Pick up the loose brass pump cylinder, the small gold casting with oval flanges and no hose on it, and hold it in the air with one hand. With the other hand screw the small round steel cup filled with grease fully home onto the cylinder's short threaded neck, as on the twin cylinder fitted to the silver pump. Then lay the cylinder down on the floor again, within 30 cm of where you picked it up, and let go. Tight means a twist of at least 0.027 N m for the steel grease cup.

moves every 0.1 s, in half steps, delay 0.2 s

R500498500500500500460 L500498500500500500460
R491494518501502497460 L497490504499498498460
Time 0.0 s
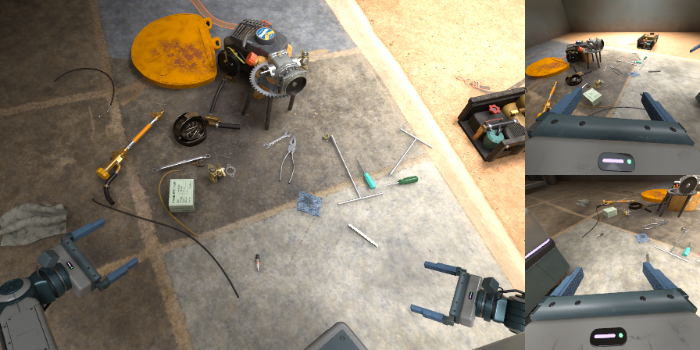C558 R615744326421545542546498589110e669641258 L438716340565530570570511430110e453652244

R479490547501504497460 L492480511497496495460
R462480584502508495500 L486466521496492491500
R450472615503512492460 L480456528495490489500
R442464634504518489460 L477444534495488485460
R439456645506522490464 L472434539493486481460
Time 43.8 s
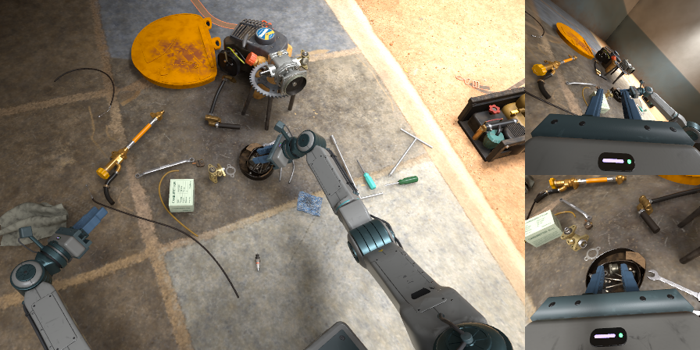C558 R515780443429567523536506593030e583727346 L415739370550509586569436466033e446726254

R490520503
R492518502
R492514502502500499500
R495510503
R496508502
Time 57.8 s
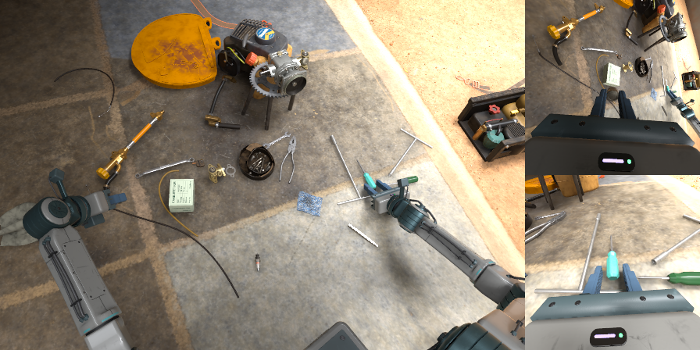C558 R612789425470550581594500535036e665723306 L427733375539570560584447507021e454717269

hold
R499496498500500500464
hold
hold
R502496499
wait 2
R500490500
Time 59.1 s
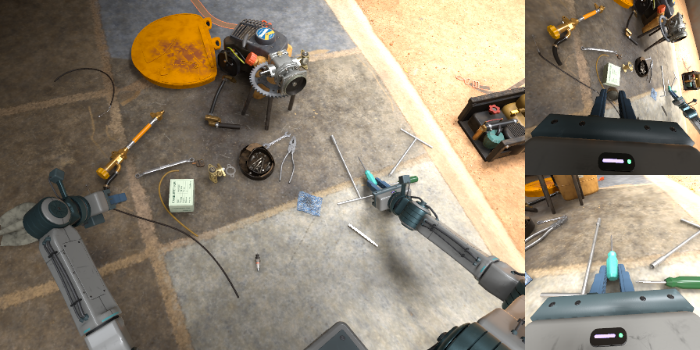C558 R611781426470550581594504533020e668718309 L427733375539570560584447507021e454717269

R383418539479562596500
R374432539475566606500
R371442538471568611500
R373452537466568611500 L499498498
R374460534464568610500
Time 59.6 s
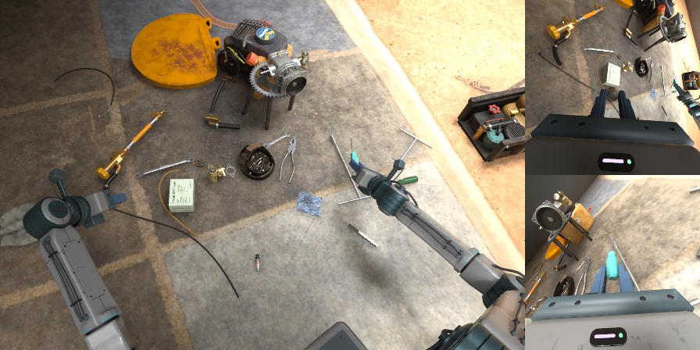C558 R589766433475544586577563490020e655729313 L428733375539570560584447507021e454717269

R374468534460568607500
R374474534457568607500
R375476536454568604500 L500496500
R373478537449568599500
R370476536445570595500
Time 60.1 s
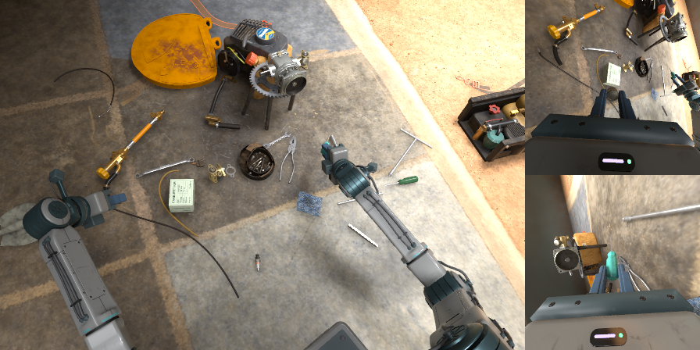C558 R564761441480551584501585448020e626742321 L427734375539570560584447507021e454717269

R369474532443570591500
R370470527443570582500
R374468521444568575500
R382464515445562564500
R392466507449556555500
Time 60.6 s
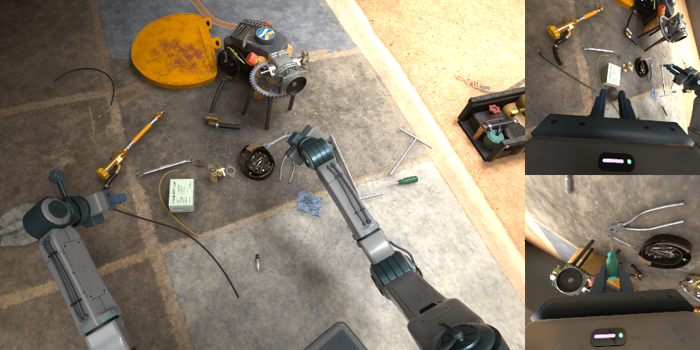C558 R539756448480569570430540441020e594739334 L427733375539570560584447507021e454717269

R406478500458544541500
R421494495468534530500
R443514493
R462522495491510509500
R481520498
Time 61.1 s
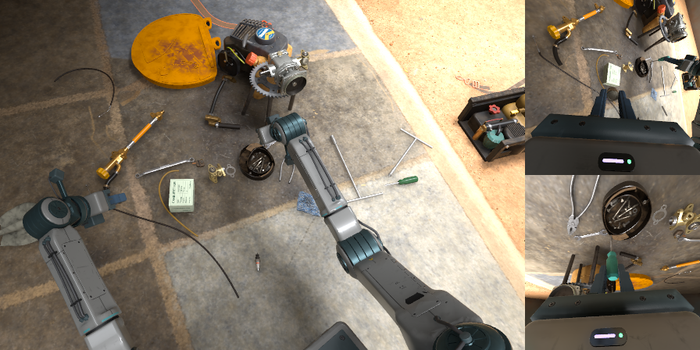C558 R520754448478581555408502460020e575730341 L427733375539570560584447507021e454717269

hold
R497500499500500500500
hold
hold
hold
R500504500
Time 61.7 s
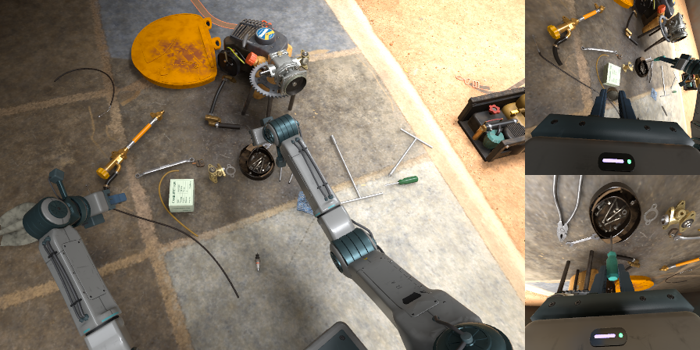C558 R518757448478581554408500461020e573730341 L427733375539570560584447507021e454717269

R501512502
R501518502
R501520502
R501516502
R501512502
R498506505
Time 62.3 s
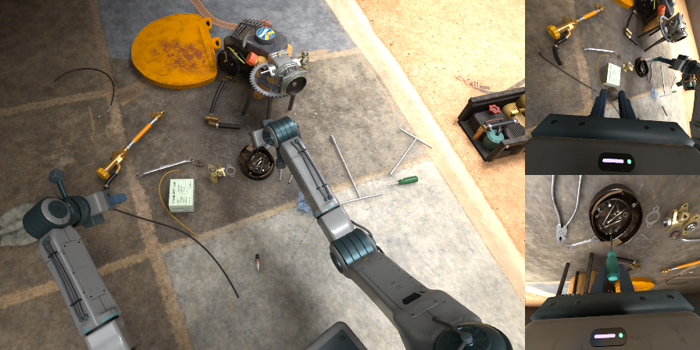C558 R518761448478581554408500461020e573730341 L427733375539570560584447507021e454717269

R496500509
R486496512
R478496513500498500500
R471496517
R468496521500496500500
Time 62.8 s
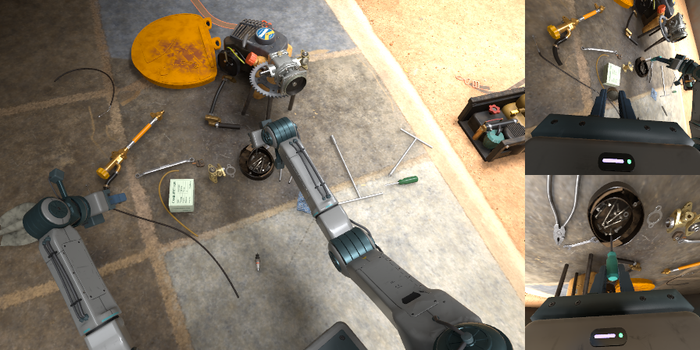C558 R516762450477581554408500461020e571729342 L427733375539570560584447507021e454717269

R464494522
R464494522
R465494524500498500500
R468496525500498500500
R471494526
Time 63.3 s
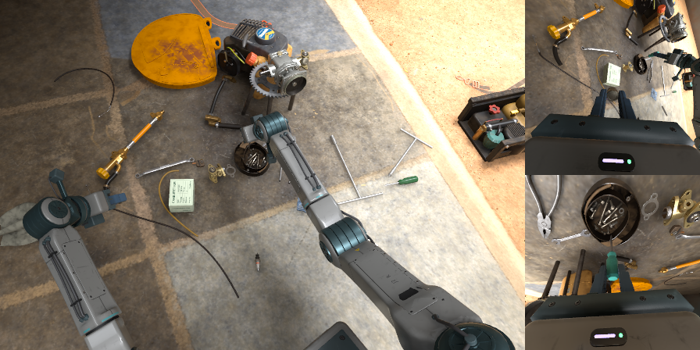C558 R509762455477581553409500459020e564721346 L427733375539570560584447507021e454717269

R471494526503498501500
R470494524505496502500
R471496522506496504500
R472498516509496504500
R472498512513498507500
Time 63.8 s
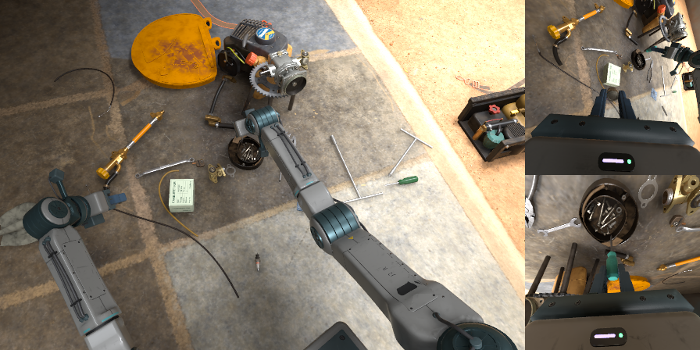C558 R503762460475580554409500458020e558712350 L427733375539570560584447507021e454717269

R473498509515498508500
R474498506515498508500
R479498504513498504500
R483498502509498504500
hold
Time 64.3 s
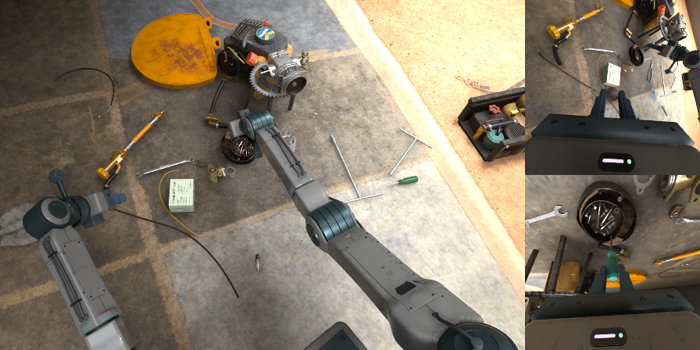C558 R498762462471574560410500456020e556711349 L427733375539570560584447507021e454717269

hold
hold
hold
hold
hold
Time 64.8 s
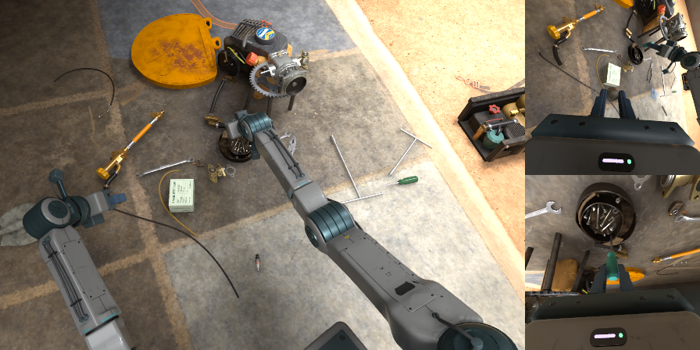C558 R497763462470573562410500456020e556711349 L427733375539570560584447507021e454717269

hold
hold
hold
hold
R501490488494498496500
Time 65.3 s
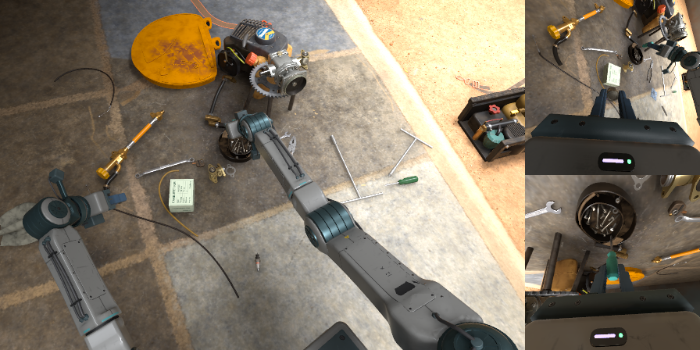C558 R497763462470573562410500456020e556711349 L427733375539570560584447507021e454717269

R500486478485498492500
R500486469481498489500
R498488465481498489500
R498494470487498493500
R497498477
R494500483497498499500
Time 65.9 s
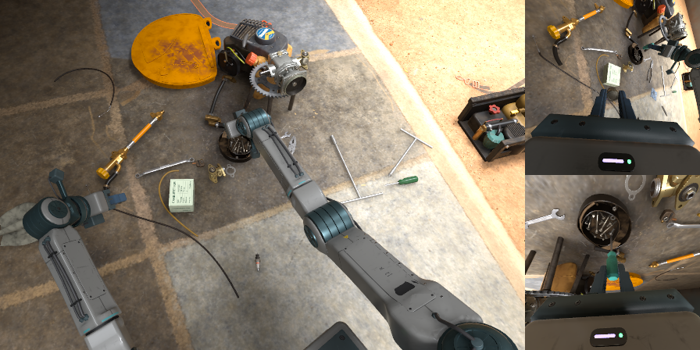C558 R497761458473580554411500455020e555712349 L427733375539570560584447507021e454717269

R488498490
R479496495500496500500
R470496497
R463496498505496502500
R460496496507496505500
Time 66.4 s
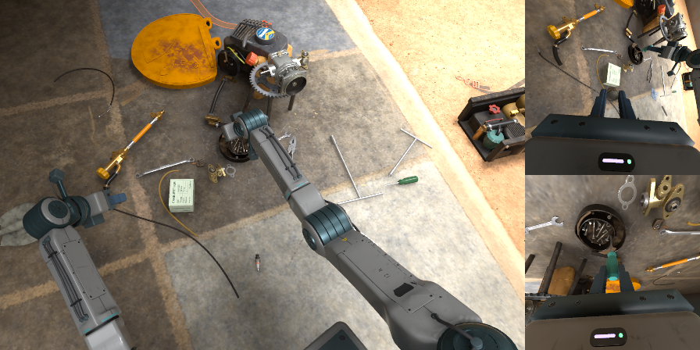C558 R494762455473581552412500453020e553711348 L427733375539570560584447507021e454717269

R461498493510494506500
R462498492513494507500
R464498491513494507500
R464498491511496508500
R470498493510496506500
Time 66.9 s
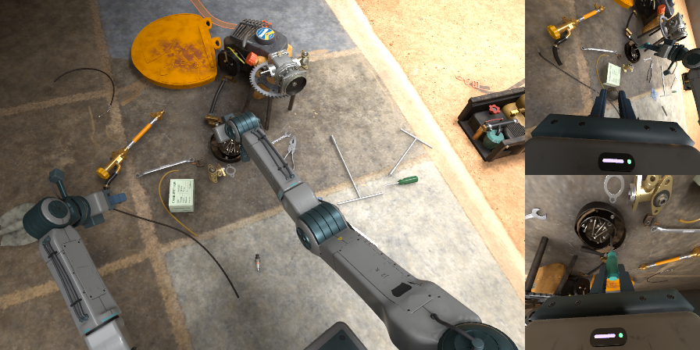C558 R487762454469577555413500450020e550711346 L427733375539570560584447507021e454717269

R478496496
R487498497
R495496498
hold
hold
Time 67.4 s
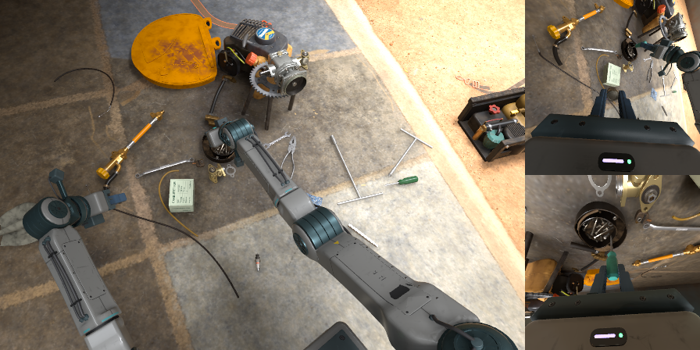C558 R482762454465573558414501448020e548712345 L427733375539570560584447507021e454717269

hold
hold
hold
hold
hold
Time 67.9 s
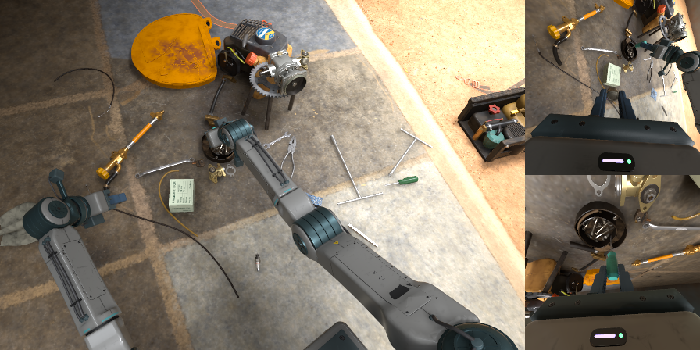C558 R482762454465573558414501448020e548712345 L427733375539570560584447507021e454717269

hold
hold
R498496496
R491496496504498503500
R482496496507496505500
R476498496511496508500
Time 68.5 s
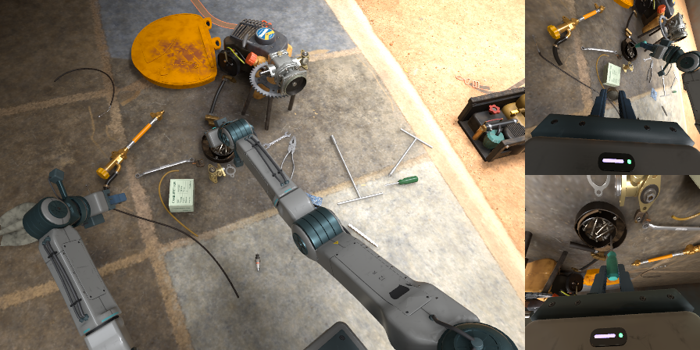C558 R481762453465573559414500448020e548712345 L427733375539570560584447507021e454717269

R474500497514496511500
R474502497514498511500
R472502498514498511500
R473500500516498510500
R474502502516496510500
